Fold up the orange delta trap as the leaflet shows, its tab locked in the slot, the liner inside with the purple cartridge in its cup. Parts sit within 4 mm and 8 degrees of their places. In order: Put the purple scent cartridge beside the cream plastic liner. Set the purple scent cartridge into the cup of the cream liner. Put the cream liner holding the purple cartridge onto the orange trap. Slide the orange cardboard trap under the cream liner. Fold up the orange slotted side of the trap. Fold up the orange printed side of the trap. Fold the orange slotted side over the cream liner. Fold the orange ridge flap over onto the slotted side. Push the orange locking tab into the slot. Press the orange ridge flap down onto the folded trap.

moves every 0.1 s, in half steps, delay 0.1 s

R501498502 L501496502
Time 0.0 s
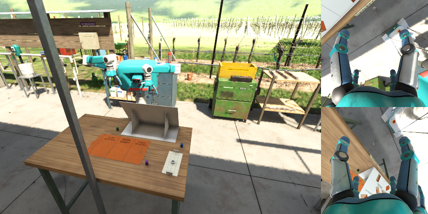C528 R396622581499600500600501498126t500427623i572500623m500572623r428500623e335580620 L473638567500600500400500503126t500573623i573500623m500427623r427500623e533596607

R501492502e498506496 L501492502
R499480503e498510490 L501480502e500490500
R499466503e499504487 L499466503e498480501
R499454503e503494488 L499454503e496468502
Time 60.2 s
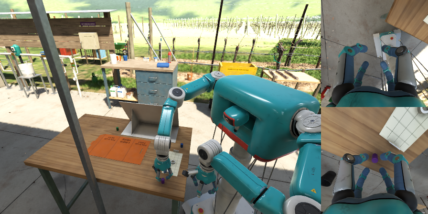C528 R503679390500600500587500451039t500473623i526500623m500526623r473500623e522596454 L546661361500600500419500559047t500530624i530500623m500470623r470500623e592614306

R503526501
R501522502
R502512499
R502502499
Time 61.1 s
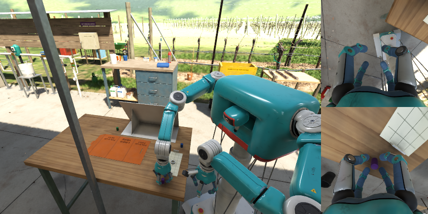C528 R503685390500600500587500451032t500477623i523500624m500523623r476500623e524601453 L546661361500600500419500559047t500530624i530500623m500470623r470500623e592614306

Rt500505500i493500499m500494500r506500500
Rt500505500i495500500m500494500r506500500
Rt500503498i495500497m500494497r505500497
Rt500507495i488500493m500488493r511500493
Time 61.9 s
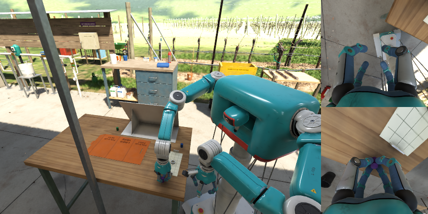C528 R503683390500600500587500451013t500487622i512500623m500513623r486500623e523600454 L546661361500600500419500559047t500530624i530500623m500470623r470500623e592614306

R501454502
R503472501
hold
hold
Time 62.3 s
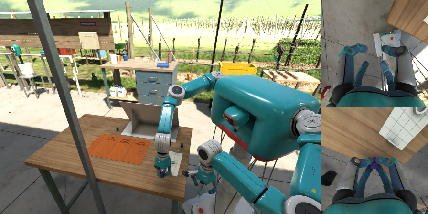C528 R503674390500600500587500451013t500487622i512500623m500513623r486500623e521593455 L546661361500600500419500559047t500530624i530500623m500470623r470500623e592614306

hold
R500476515
R499454533
R495434550500498500500
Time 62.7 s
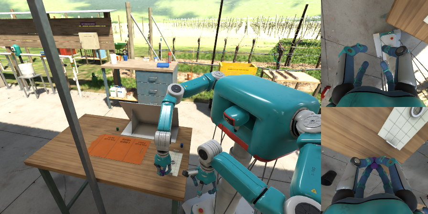C528 R503671392500600500587500451013t500487622i512500623m500513623r486500623e520591457 L546661361500600500419500559047t500530624i530500623m500470623r470500623e592614306

R495422561 L500498504
R497416564500498500500e478432570 L491502524e484514520
R497416564500496500500 L480508550
R494418568 L471516574
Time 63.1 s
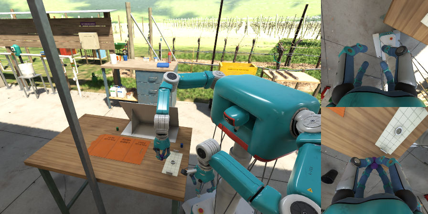C528 R502655404499600500588501453013t500487622i512500623m500513623r486500623e514579471 L544661365500600500419500559047t500530624i530500623m500470623r470500623e590615307

R495422570501498497500 L463520586
R496424571 L459522593
R497426573500498500500e505452574 L460520595
R495426576500498500500e511452576 L460520595501500502500
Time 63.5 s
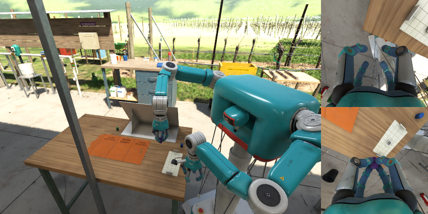C528 R500639420500600500589500454013t500487622i512500623m500513623r486500623e513567487 L536666383501600500419501559047t500530624i530500623m500470623r470500623e579619322

R494430579502496499500e515460576 L460520595
R494432579e519466575 L459520593
R493434579500498500500e522470577 L459522593
R493434581500498500500e526474576 L459520593
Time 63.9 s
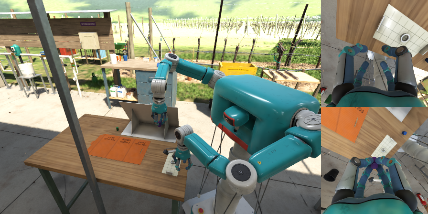C528 R498624437500600500590500456013t500487622i512500623m500513623r486500623e516558504 L526671404500600500419500559047t500530624i530500623m500470623r470500623e570620342

R496438582e529480573 L463518587
R496438582500498500500e534478570 L470514572
R494442579 L477508549
R496452562502498499500 L489504524
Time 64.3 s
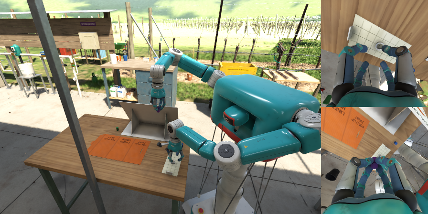C528 R496611454500600500590500457013t500487622i512500623m500513623r486500623e523553520 L519675421500600500419501559047t500530624i530500623m500470623r470500623e566617364

R497466543502498499500 L499500507
R498482520
hold
hold
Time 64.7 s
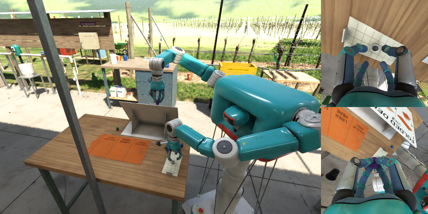C528 R496605462500600500591500458013t500487622i512500623m500513623r486500623e527551528 L518676423500600500419500559047t500530624i530500623m500470623r470500623e566617368

Ri485499492r515499492
R502496499 L502500499
L503514501
L503530503
R503498501 L502534504
L501520502
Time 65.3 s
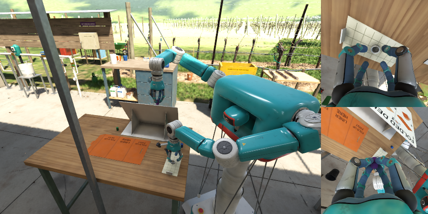C528 R496605462500600501591500458013t500487622i512500623m500513623r486500623e527551528 L518680423500600500419500559047t500530624i530500623m500470623r470500623e566618369

hold
L503498501
hold
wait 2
Le494488496
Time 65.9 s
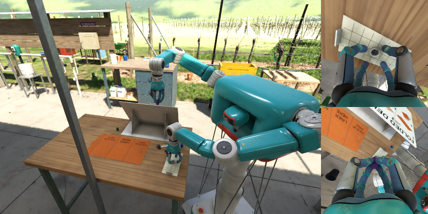C528 R496605462500600501591500458013t500487622i512500623m500513623r486500623e527551528 L518683423500600500419500559047t500530624i530500623m500470623r470500623e567619370

Le486470493
L500496500e484460494
Le486458497
Le486458502
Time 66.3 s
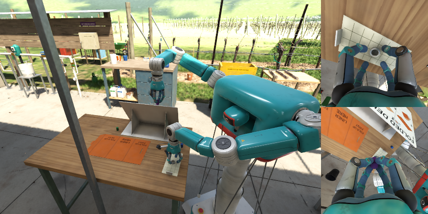C528 R496605462500600501591500458013t500487622i512500623m500513623r486500623e527551528 L518683423500600500419500559047t500530624i530500623m500470623r470500623e564614369

Le487458506
Ri485499492m499483490r515499492 Le492464506
Ri485499492r515499492
Ri485499492r515499492
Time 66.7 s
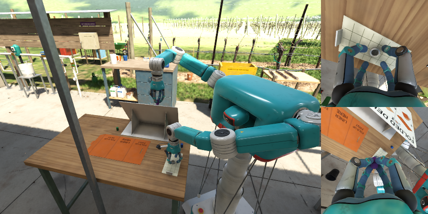C528 R496605462500600501591500458013t500487622i512500623m500513623r486500623e527551528 L518683423500600500419500559047t500530624i530500623m500470623r470500623e562605370

Ri485499491r515499492
Ri485499491r515499492
Ri485499491r515499492
R502502499i485499492r515499492e491528504 L503502501
R502512499i485499492r515499492e475582507 L503514501e498510501
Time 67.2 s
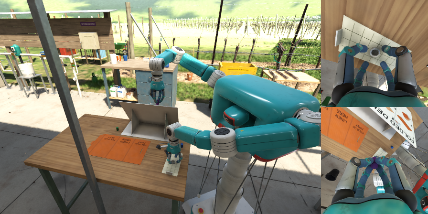C528 R496605462500600501591500458012t500487622i512500623m500513623r486500623e527551528 L518683423500600500419500559047t500530624i530500623m500470623r470500623e562605370

R501524502i485498492r515498492e467616503 L500524500e496518500
R500526504i485498492m499483490r515498492e471616497 L498524501500500500500e496520500
R501512502i485498492m499483490r515498493e476590491 L500512500
Ri485498492m499483490r515498493e485550491
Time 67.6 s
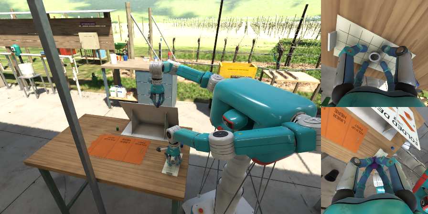C528 R496611462501600500591500458012t500487623i512500623m500513623r486500623e521572529 L518687424500600500419500559047t500530623i530500623m500470623r470500623e561608370

Ri485498492m499483490r515498492
Ri485498492m499483490r515498492
Ri485498492m499483490r515498492
Ri485498492m499483490r515498492
Ri485498492m499483490r515498492
Ri485498492m499483490r515498492 L504500498t500498500i499500500m500502500r501500500
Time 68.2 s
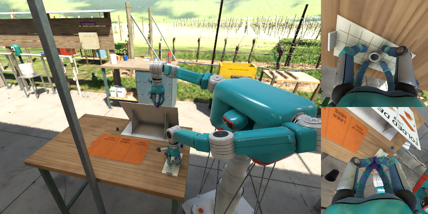C528 R496611462500600500591500458013t500487623i512500623m500513623r486500623e520578527 L518687423500600500419500559047t500530623i530500623m500470623r470500623e561608370

Ri485498492m499483490r515498492 Lt500489500i490500500m500510500r510500500
Ri485498492m499483490r515498492 Lt500487500i488500500m500512500r512500500
Ri485498492m499483490r515498492 Lt500487500i488500500m500512500r512500500
Ri485498492m499483490r515498492 Lt500496498i495500498m500505498r505500498
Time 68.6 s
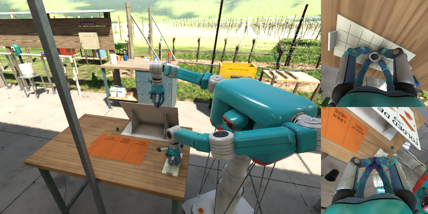C528 R496610462500600500591500458013t500487623i512500623m500513623r486500623e520578527 L519687423500600500419500559029t500520624i522500623m500478623r478500623e561608370

Ri485498492m499483490r515498492 Lt500494497i491500496m500509496r509500496
Ri485498492m499483490r515498492 Lt500491495i487500493m500514493r513500493
Ri485498492m499483490r515498492 L502480499t500490495i487500493m500514493r513500493
Ri485498492m499483490r515498492 L503454501
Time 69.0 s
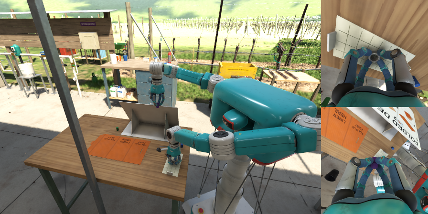C528 R496611462500600500591500458013t500487623i512500623m500513623r486500623e520578527 L519687423500600500419500559022t500517622i518500622m500482622r482500622e561608370

Ri485498492m499483490r515498492 L500440500i488500494r512500494
Ri485498492m499483490r515498492 L500442500
Ri485498492m499483490r515498492 L500460500
Ri485498492m499483490r515498492 L503482501
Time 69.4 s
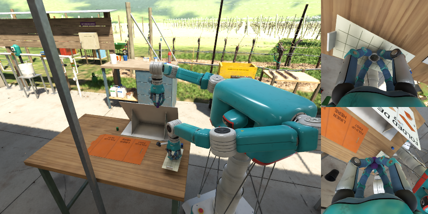C528 R496610462500600500591500458013t500487623i512500623m500513623r486500623e520578528 L518676423500600500419500559021t500517622i517500622m500482622r483500622e559602367

Ri485498492m499483490r515498492
Ri485498492m499483490r515498492
Ri485498492m499483490r515498492
R503490501i485498492m499483490r515498492 L504484485500502500500
R503478501i485498492m499483490r515498492 L509464466500506500500
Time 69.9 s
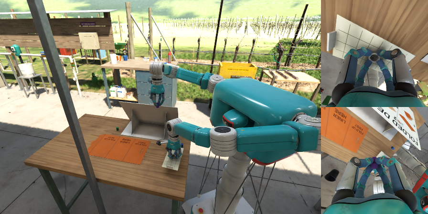C528 R496611462500600500591500458013t500487623i512500623m500513623r486500623e520578528 L519675423500600500419500559021t500517622i517500622m500482622r483500622e559600367

R502472499i485498492m499483490r515498492e503478497 L513442444500510500500
R502476499i485498492m499483490r515498492e504476498 L517428432500512500500
R503484501i485497492m499483490r515498492 L518422425500514500500
Ri485497492m499483490r515497492 L519424422500514500500
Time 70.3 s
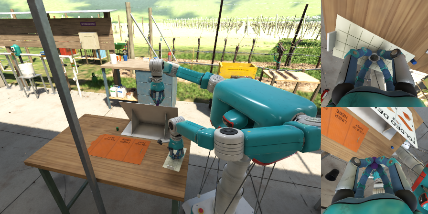C528 R495606462500600500591500458013t500487623i512500623m500513623r486500623e520575527 L521665412500600500423500564021t500517622i517500622m500482622r483500622e559592353

Ri485497492m499483490r515497492 L520428420500514500500
Ri485497492m499483490r515497491 L519430418500514500500
Ri485497492m499483490r515497491 L520432413499514498500
R503496501i485497492m499483490r515497492 L521434413499514498500
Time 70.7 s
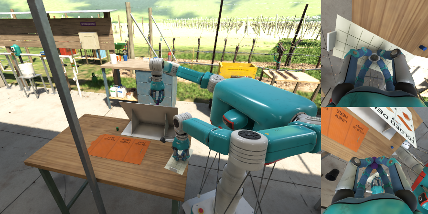C528 R496606462500600500591500458013t500487623i512500623m500513623r486500623e520574527 L525649395499600500430499572021t500517622i517500622m500482622r483500622e564581335

Ri485497492m499483490r515497492 L523438412499514498500
Ri485497492m499483490r515497492 L522442410500514500500
Ri485497492m499483490r515497492 L523446405500514500500
Ri485497492m499483490r515497492 L522448404500514500500
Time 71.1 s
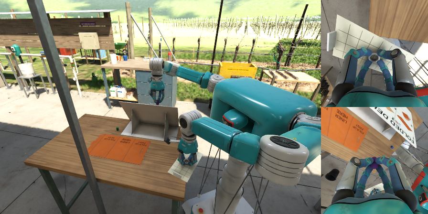C528 R496606462500600500591500458012t500487623i512500623m500513623r486500623e520574527 L529636375500600500438499579021t500517622i517500622m500482622r483500622e574574318

Ri485497492m499483490r515497492 L523450405499514498500
Ri485497492m499483490r515497492 L523450405499514498500
Ri485497492m499483490r515497492 L523450405500514500500
Ri485497492m499483490r515497492 L524452403500514500500e565480459
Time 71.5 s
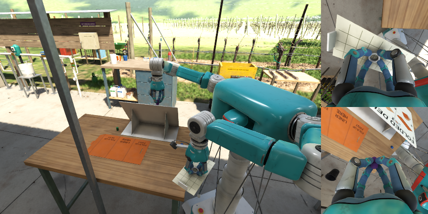C528 R496606462500600500591500458012t500487623i512500623m500513623r486500623e520574527 L533625354500600500447500585021t500517622i517500622m500482622r483500622e588570305

Ri485497492m499483490r515497492 L524452403499514498500
Ri485497492r515497492 L522450404500512500500
Ri485497492r515497492 L523450405500512500500
Ri485497492r515497492 L523452407498514501500
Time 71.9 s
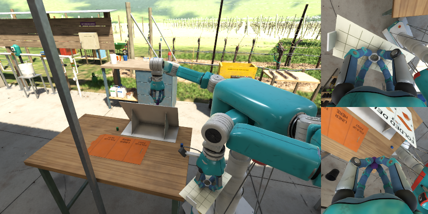C528 R496606462500600500591500458012t500487623i512500623m500513623r486500623e520574527 L538615333500600501456499590021t500517622i517500622m500482622r483500622e602566297

Rt500511494i485497492r515497492 L519458422498512501500
Ri485497492r515497492 L514468442499508498500
Ri485497492r515497492 L508482468499506498500
Ri485497492r515497492 L503492488
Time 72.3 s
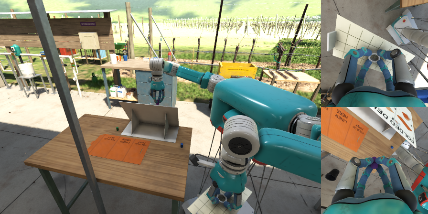C528 R496605462500600500591500458012t500487622i512500623m500513623r486500623e520574527 L542607315500600500464500593021t500517622i517500622m500482622r483500622e610565294

Ri485497492r515497492 L502496499
Ri485497492r515497492
Ri485497492r515497492
Ri485497492r515497492
Ri485497492r515497492
Ri485497492r515497492 L501498502
Ri485497492r515497492
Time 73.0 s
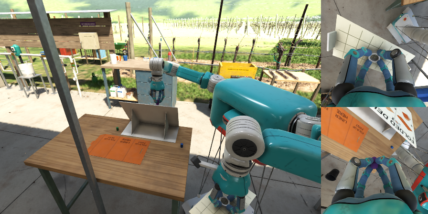C528 R496606462500600500591500458012t500487622i512500623m500513623r486500623e520574527 L542606314500600500465500594021t500517622i517500622m500482622r483500622e611565293

Ri485497492r515497492
Ri485497492r515497492
Ri485497492r515497492
Ri485497492r515497492 B500500499
Ri485497492r515497492 B498500495
Ri485497492r515497492 B495500488
Ri485497492r515497492 B492500479
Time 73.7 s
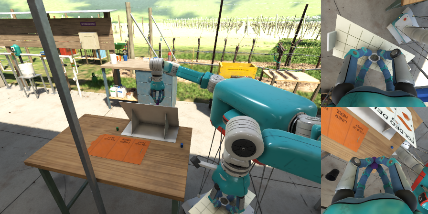C528 R496606462501600500590500457012t500487622i512500623m500513623r486500623e521574527 L542606314500600500465500594021t500517622i517500622m500482622r483500622e611565294

R506496504i485497492r515497492 L504494505 B489500470
Ri485497492r515497492 Li489501495m500514493r511501495 B486499463
R501498502i485497492r515497492 B484498456
Ri485497492r515497492 L500498500 B481497448
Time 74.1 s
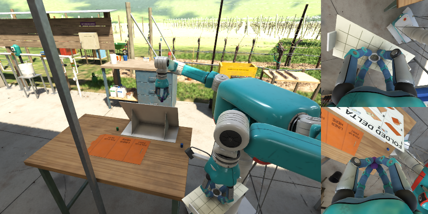C528 R503606472500600500587500451012t500487622i512500623m500513623r486500623e533574535 L538606321500600500472500596021t500517622i517500622m500482622r483500622e605565295

Ri485497492r515497492 B478496438
R505496502i485497492r515497492 L503496501 B476495427
Ri485497492r515497492 B474495415
R502498504i485497492r515497492 L499498503 B472494404
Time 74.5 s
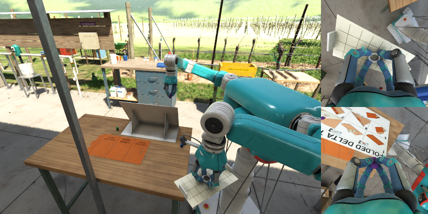C528 R518605488500600500581500441012t500487622i512500623m500513623r486500623e555574547 L534606333500600500484500599021t500517622i517500622m500482622r483500622e598565300

Ri485497492r515497492 L499498503 B471493398
Ri485497492r515497492 B469492393
Ri485497492r515497492 B467489393
Ri485497492r515497492 L500498500 B465487390
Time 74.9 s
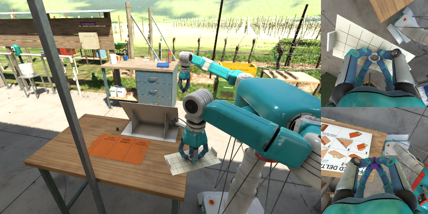C528 R544606510500600500566500425012t500487622i512500623m500513623r486500623e592574560 L527606356500600500505500600021t500517622i517500622m500482622r483500622e581565310

Ri485497492r515497492 B465485391
R500498500i485497492r515497492 B464483390
Ri485497492r515497492 L500498500 B464481389
Ri485497492r515497492 B466478391
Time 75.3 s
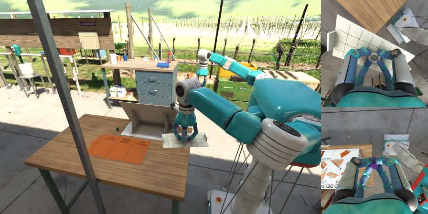C528 R578606528500600500546500411012t500487622i512500623m500513623r486500623e637574565 L524606383500600500529500596021t500517622i517500622m500482622r483500622e566565324

Ri485497492r515497492 B467476393
Ri485497492r515497492 B470474395
Ri485497492r515497492 B472472397
Ri485496492r515497492 B475470402
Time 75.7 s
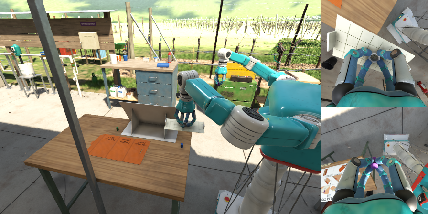C528 R615606537500600500524500403012t500487622i512500623m500513623r486500623e681574559 L529606408500600500551500586021t500517622i517500622m500482622r483500622e556565342

Ri485496492r515497492 B478468407
Ri485496492r515496492 B482467413
Ri485496492r515496492 B484466417
Ri485496492r515496492 B486464424
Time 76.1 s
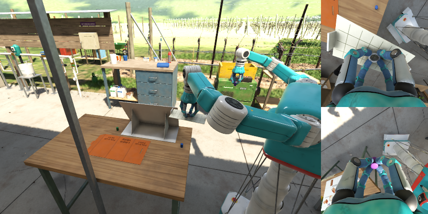C528 R646605538500600500505500400012t500487622i512500623m500513623r486500623e715574547 L537606428500600500566500575021t500517622i517500622m500482622r483500622e550565358

Ri485496492r515496492 B488463430
Ri485496492r515496492 L501498497 B490462438
R498498501i485496492r515496492 B493460446
Ri486496492r515496492 B496460453
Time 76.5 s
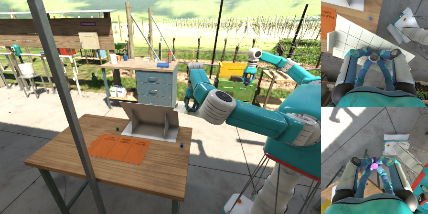C528 R664605536500600500493500400012t500487622i512500623m500513623r486500623e734574537 L543606440500600500575500566021t500517622i517500622m500482622r483500622e548565369

Ri486496492r515496492 L500498500i489501495r511501495 B498458466
R499500503i485496492r515496492 Li489501495r511501495 B503457483
R497498497i485496492r515496492 Li489501495r511501495 B510456484
Ri486496492r515496492 L503498501i489501495r511501495 B520455493
